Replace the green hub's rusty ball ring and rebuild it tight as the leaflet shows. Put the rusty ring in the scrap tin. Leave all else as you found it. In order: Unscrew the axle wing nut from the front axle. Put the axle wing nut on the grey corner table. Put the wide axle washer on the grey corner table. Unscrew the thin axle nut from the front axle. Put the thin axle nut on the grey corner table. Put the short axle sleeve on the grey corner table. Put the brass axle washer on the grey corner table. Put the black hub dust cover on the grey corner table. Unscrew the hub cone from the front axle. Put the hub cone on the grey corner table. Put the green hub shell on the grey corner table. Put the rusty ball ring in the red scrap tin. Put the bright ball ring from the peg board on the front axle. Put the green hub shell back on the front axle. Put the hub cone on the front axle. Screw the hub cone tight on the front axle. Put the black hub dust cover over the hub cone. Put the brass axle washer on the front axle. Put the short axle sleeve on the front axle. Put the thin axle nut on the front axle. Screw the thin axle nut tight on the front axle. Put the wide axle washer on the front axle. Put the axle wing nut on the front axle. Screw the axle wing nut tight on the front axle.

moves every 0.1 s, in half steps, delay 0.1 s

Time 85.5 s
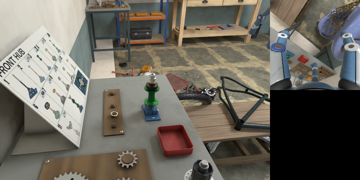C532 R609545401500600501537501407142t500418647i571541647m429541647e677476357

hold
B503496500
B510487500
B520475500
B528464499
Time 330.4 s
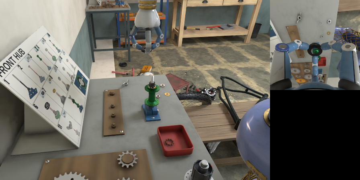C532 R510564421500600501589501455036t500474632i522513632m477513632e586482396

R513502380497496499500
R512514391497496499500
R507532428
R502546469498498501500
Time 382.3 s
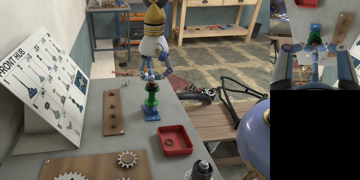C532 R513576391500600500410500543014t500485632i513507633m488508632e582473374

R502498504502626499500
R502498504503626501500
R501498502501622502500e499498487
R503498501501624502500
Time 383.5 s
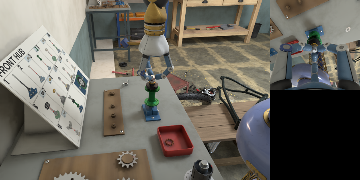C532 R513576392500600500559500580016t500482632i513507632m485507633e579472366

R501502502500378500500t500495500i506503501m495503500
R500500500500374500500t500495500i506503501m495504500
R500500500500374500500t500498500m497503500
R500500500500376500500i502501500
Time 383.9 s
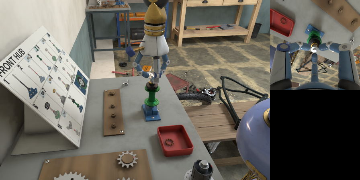C532 R513576392500600500475500597028t500477633i518510633m481510633e580472370

R500500500499376498500t500501500e507504521
R500500500499376498500t500501500
R500500500500374500500
R500500500500378500500
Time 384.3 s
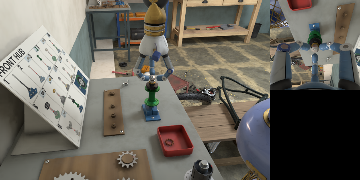C532 R513576392500600500409500541028t500478633i519511633m481511633e582473374

R500500500500376500500
R500500500500376500500e506506526
R500500500499376498500
R500500500499376498500
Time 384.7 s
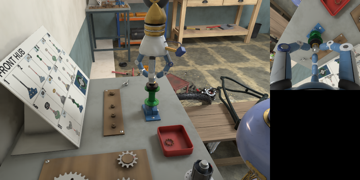C532 R513576392500600500411500455028t500478633i519511633m481511633e583474377

R499500498500378500500
R502500499500376500500e510508529
R500500500500376500500
R498500501500376500500
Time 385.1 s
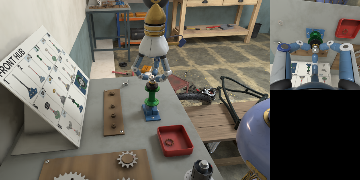C532 R513576392500600500480500402028t500478633i519511633m481511633e584475383

R499500498500376500500
R502500499500378500500e510518541
R502502499499376498500t500503500i497499500m503499500
R500502500500376500500t500505500i496498500m505498500
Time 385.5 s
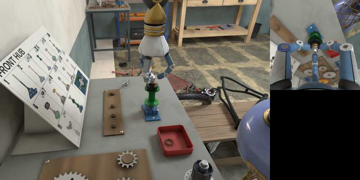C532 R513576392500600500563500422028t500478633i519511633m481511633e586478390

R499500498500384500500i496498500
R500500500500426500500t500504500i496497500m505497500
R500500500500470500500t500504500i496498500m504497500
Rt500499500i496498500m500499500
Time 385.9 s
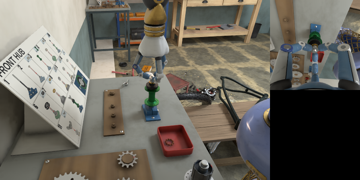C532 R513576392500600500598500478018t500483633i515508633m486508633e588482397

Ri495498500m500500499
R500500500500510500500t500502498i497498498m504498497
R498500501500550500500t500506497i494497495m508496495
R498500501500596500500
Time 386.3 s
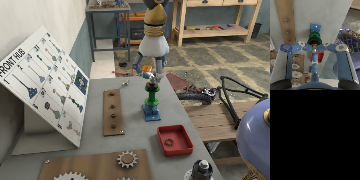C532 R513576392500600500596500472016t500483632i513507633m486508633e588482397

R500498500500620500500i494497495m508495495
R500498500500624500500t500504498i493497495m508494495
R501498502500624500500t500505497i492496494m509493494e493484466
R499498503501624502500i491497495
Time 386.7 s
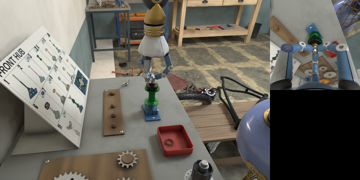C532 R513576391500600500543500410014t500485632i513506632m487509632e586478389

R499498503501624502500
R501498502500624500500
R501498502500626500500i491496494
R501500502500624500500m509493493
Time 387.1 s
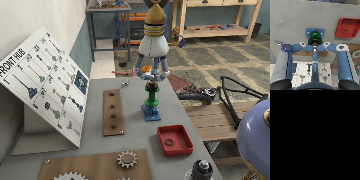C532 R513576391500600500457500410014t500485631i513507632m487509633e584475382

R501500502500624500500e492496481
R500500504500624500500i491496494
R502500504500626500500
R502500504500624500500
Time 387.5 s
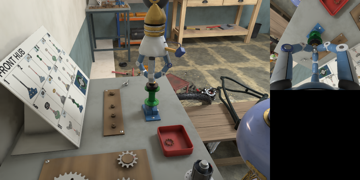C532 R513576391500600500403500478014t500485631i513507632m488508632e583474377

R502500504500624500500
R502500504500624500500
R501500502500626500500e497498486
R501500502500626500500
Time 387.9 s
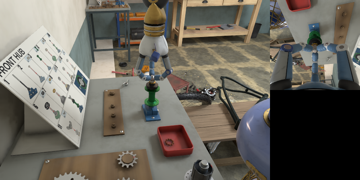C532 R513576391500600500422500562013t500485632i513507632m488507632e581473373

R501500502500624500500
R501500502500626500500
R503500501500626500500
R501500502501624502500i491498494m508496494
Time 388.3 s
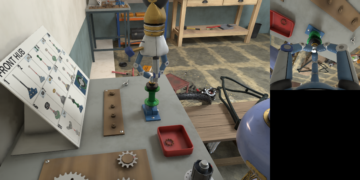C532 R513576392500600500500500600013t500484632i513507632m488507632e580473370

R501500502501624502500e498498490
R501500502500616500500t500505497i493498496m506497496
R501500502500572500500t500501499i498499499m503499499
R500500500500516500500t500499500i501500500m500501500
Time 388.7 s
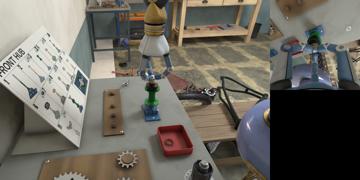C532 R513576392500600500574500567013t500484632i512507632m487507632e579472367

R501500502500452500500t500498500i502500500m499501500
R498502501502404499500t500498500i503501500m498501500
R500502500502380499500t500497500i503501501m498501500
R500502500499374498500t500495500i506503501m495503500
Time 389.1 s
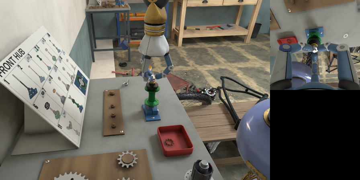C532 R513576392500600501541500591018t500481632i514507632m485507632e579472367

R500500500499376498500t500495500i506504500m495504500
R500500500500376500500t500498500i505503500m496503500e508502520
R500500500500376500500i501501500m499502500
R501500502499376498500
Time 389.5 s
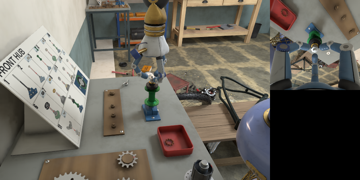C532 R513576392500600500455499589029t500477632i520511632m481511632e581473370

R500500500499376498500
R499500498499376498500
R500500500500374500500e507504523
R500500500500376500500
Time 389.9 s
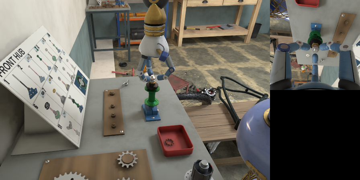C532 R513576392500600500402500520028t500477632i519511632m481511632e582473374

R500500500499376498500
R499500498499376498500
R500500500500378500500
R501500502500374500500e512508530
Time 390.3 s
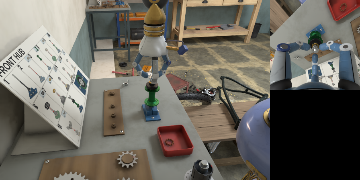C532 R513576392500600500422500437028t500477632i519511632m481511632e583474378

R500500500500376500500
R500500500499376498500
R502500499499374498500
R500502500500378500500
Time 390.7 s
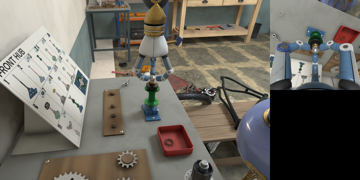C532 R513576392500600500502500400028t500477632i519511632m481511632e585476384

R500502500500376500500e510516541
R499500498500374500500t500503500i498499500m502498500
R500500500499378498500t500505500i496498500m504497500
R500500500499386498500t500505500i496498500
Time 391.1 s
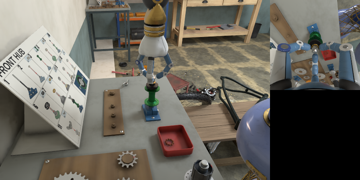C532 R513576392500600500579500439026t500479632i518510632m482511632e587479392

R500500500498426501500t500504500i496498500m504498500
R500500500498472501500t500503500i496498500m504498500
Rt500503500i496498500m500501500
Rt500498500i496498500m499501500
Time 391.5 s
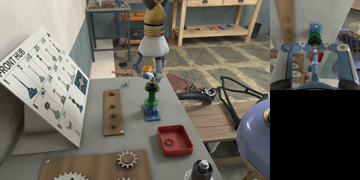C532 R513576392500600500598500479017t500484632i514508633m485508633e588482398

R500500500500510500500t500500499i498499498m503498498
R502500499500550500500t500503498i496497496m507496496
R500500500502596499500
R500500500502620499500t500503499m505497498
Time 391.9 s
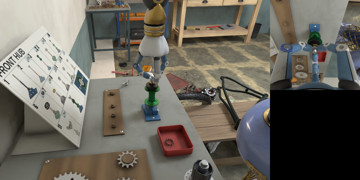C532 R513576392500600500590500457015t500484632i512507632m486509632e588481396

R498498501501626502500i496499498m505496498e493482462
R500498500501624502500t500503498i494498497m505495496
R501500502500624500500t500504497i493497496m506494495
R499500503500624500500i492497495m507494494
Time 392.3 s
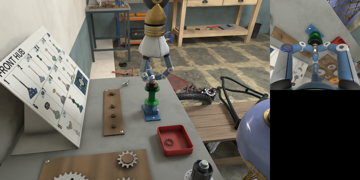C532 R513576391500600500522500402014t500485632i512507632m487509632e586477388

R499498503500624500500t500505497i492496495m508494494
R499498503500624500500
R499498503500626500500t500504498
R499500503500626500500e492496481
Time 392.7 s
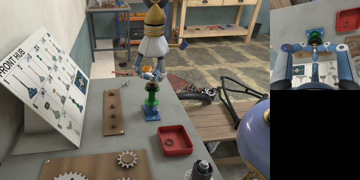C532 R513576391500600500437500422014t500485631i513507632m487508632e584475380

R501500502500624500500i491495494
R502500504500624500500
R502500504500626500500
R502500504500624500500
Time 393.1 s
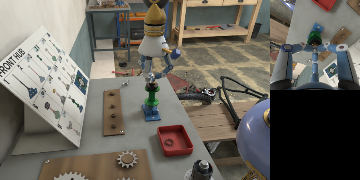C532 R513576391500600500400500499014t500485631i513507632m487508632e582473376

R502500504500626500500
R502500504500626500500
R502500504500624500500e495498489
R501500502500626500500
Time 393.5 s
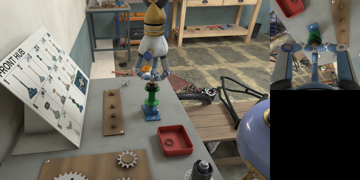C532 R513576391500600500437500578013t500484632i513507632m488507632e581473372

R501500502500626500500
R503502501500624500500i491497494m507497496
R501502502500624500500
R501500502500622500500
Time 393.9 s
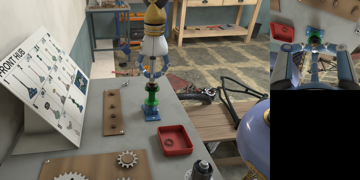C532 R513576392500600500523500597013t500484632i513506632m487506631e580473369

R501500502500614500500t500504498i493497496m506498497e497500493
R501502502502572499500t500501499i498499499m502499499
R501502502502518499500t500499500i501500500m500500499
R500502500500452500500t500499500i502501500m499501500
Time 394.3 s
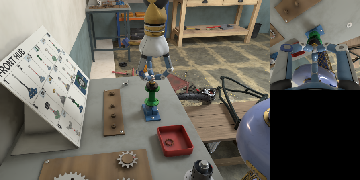C532 R513576392500600500577500564014t500484632i512506632m487506632e579472367

R500502500500402500500t500498500i503501500m498502500
R500500500500378500500t500497500i503501500m498502500
R501500502500376500500t500495500i506503500m496503500
R501500502499376498500t500495500i505503500m496503500
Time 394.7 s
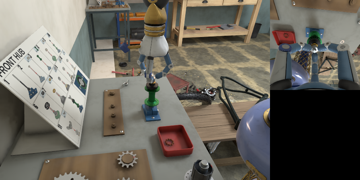C532 R513576392500600500519500598020t500481632i515508632m485508632e580472368

R500500500499376498500t500498501m497502501e507502521
R499500498500376500500
R500500500500376500500m499501501
R500500500500374500500
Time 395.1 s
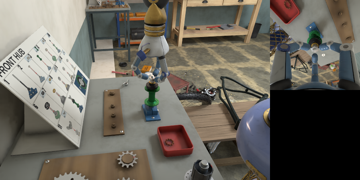C532 R513576392500600500436500577028t500478633i519511632m481510632e581473371

R498500501499376498500
R500500500499376498500
R500500500499376498500e508506525
R502500499500378500500
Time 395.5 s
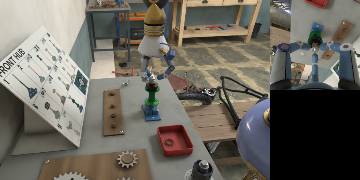C532 R513576392500600500400500497028t500478633i519511632m481511633e582473375

R500500500500378500500
R499502498500376500500
R500502500499376498500e508508529
R500500500499376498500
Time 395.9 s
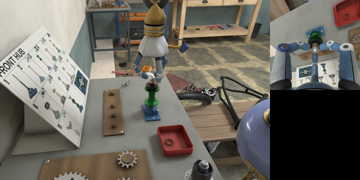C532 R513577392500600500439500421028t500478633i519511632m481511633e583474379

R500500500500376500500
R500500500500376500500
R500500500500376500500e510514539
R500500500500374500500
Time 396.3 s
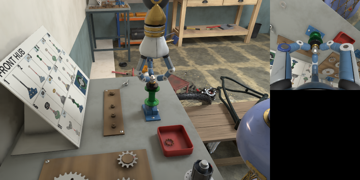C532 R513576392500600500523500403028t500478633i519511632m481511633e585476385

R500500500499376498500t500503500i498499501m503499500
R499500498499376498500t500505500i496498501m504498500
R499500498500384500500t500505500m504497500
R502502499498426501500t500504500i495498500m504497500
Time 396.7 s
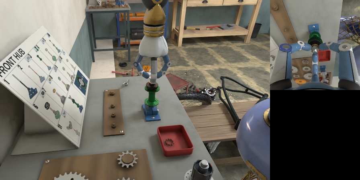C532 R513576392500600500590500457022t500481633i517510633m484510633e587480394

Rt500504500i495497500m504497500
R500500500500496500500t500499500i495497500m505498500
Ri495497499m500500499
R500500500500508500500t500502498i497498497m504498497
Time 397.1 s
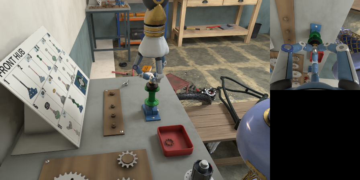C532 R513576392500600500598500478016t500483633i513507634m486508634e588482397

R498500501500550500500t500506497i494497495m507496495
R498500501500596500500t500506497
R500498500500620500500i494497495m508495495e491482463
R500498500500624500500t500505497i493497495m508494495
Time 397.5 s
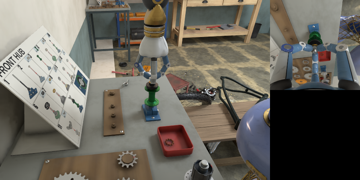C532 R513577392500600500578500438014t500484632i513507633m487508633e587480393

R501498502500626500500i492496494m508494494
R499498503502624499500t500506497i491496494m509493494
R499498503502624499500
R499498503501626502500
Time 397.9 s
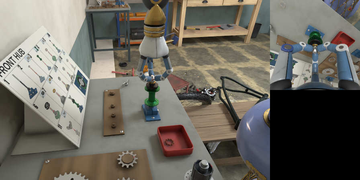C532 R513577391500600500501500400014t500485632i513507632m487508633e585476385

R501498502501626502500t500505497e495492476
R501498502500624500500
R502498504500626500500
R502498504500626500500
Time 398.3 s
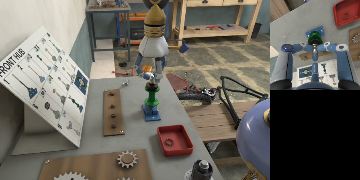C532 R513577391500600500422500438014t500485632i513507633m487508633e583474380

R502498504500624500500
R502498504500624500500
R502498504500624500500
R501498502500626500500
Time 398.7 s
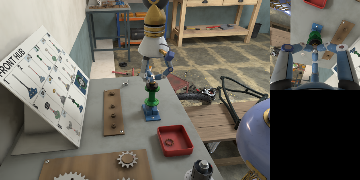C532 R513577391500600500402500522014t500485632i513507633m488508633e582473375

R502498504501624502500e497498488
R502498504501626502500i490496493m507493493
R502498504500626500500
R501498502500624500500
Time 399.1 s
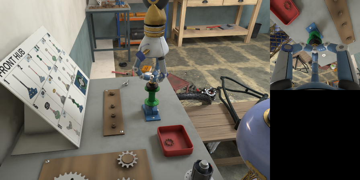C532 R513577392500600500457500590014t500484632i513506633m488507632e581473371

R501498502500624500500
R503500501500626500500
R503500501500626500500
R500500500501616502500t500505497i494498497m506496496
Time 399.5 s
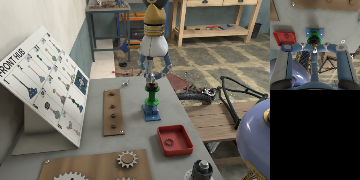C532 R513577392500600500544500590013t500484633i512506632m487506632e579473368

R500500500502570499500t500502499i498499499m502499499
R500500500502516499500t500499500i501500500m499500500e502500504
R500500500500452500500t500498500m499501500
R501500502500404500500t500497500i503501500m498501500
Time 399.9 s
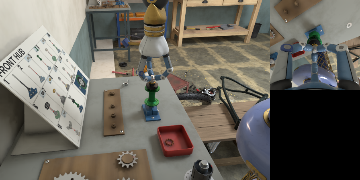C532 R513577392500600500573500568015t500483633i512507632m486506632e578473366

R500502500500380500500t500497500
R500502500500376500500t500495500i506503500m495503500
R500500500499374498500i506504501m495504500
R500500500499376498500t500498500m497504500
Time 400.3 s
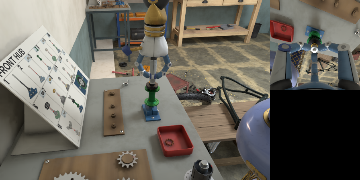C532 R513577392500600500498500600024t500478633i516509632m483508632e580473369

R500500500500374500500e507502523
R500500500500378500500t500501499i501500500
R500500500499378498500t500501500i499500500
R499500498499376498500t500501500i499500500
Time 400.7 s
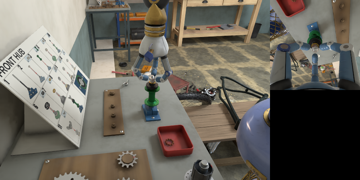C532 R513577392500600500421500561029t500477633i520511633m481511633e581473372

R500500500500374500500
R500500500500376500500
R500500500499378498500e508506525
R500500500499376498500
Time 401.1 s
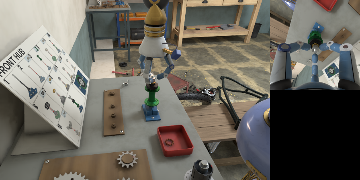C532 R513577392500600500403500476028t500478633i519511632m481511633e582473376

R501500502500376500500
R500500500500376500500
R500500500499376498500e508510531
R500500500499376498500
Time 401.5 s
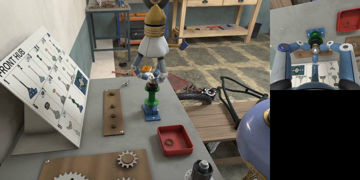C532 R513577392500600500458500409028t500478633i519511632m481511633e584475381

R500500500500376500500
R501500497500378500500
R499500498500376500500e510516539
R500502500499376498500t500503500i498498500m502499500
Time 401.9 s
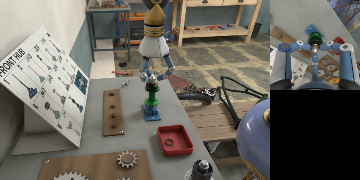C532 R513577392500600500545500410028t500478633i519511632m481511633e585477387

R501502502497378499500t500505500i496497500m504498500
R500500500498384501500
R500500500500426500500t500504500i496498500m504497500
R502500499500470500500t500504500i496498500m504497500
